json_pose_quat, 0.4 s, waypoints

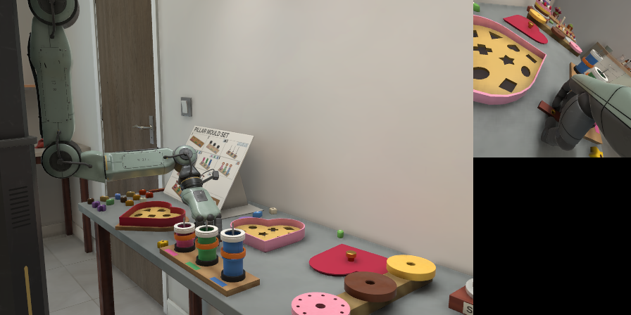R 317 -311 798, 0 1 -100, -41 -91 0, 14, tips 22 33 129, 23 80 130, 8 53 89, -13 48 80. Base. Camera -574 -1113 1262, 78 61 -17, 62 -79 -1
{"arm": {"position": [0.317, -0.311, 0.798], "rotation": [0.003, -0.978, 0.209, 0.000], "gripper": 0.014, "thumb": [0.022, 0.033, 0.129], "index": [0.023, 0.080, 0.130], "middle": [0.008, 0.053, 0.089], "ring": [-0.013, 0.048, 0.080]}, "base": [0.000, 0.000, 0.000]}

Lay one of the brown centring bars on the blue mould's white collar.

{"arm": {"position": [0.317, -0.311, 0.797], "gripper": 0.007, "thumb": [0.022, 0.038, 0.129], "index": [0.024, 0.074, 0.131], "middle": [0.007, 0.053, 0.090]}}
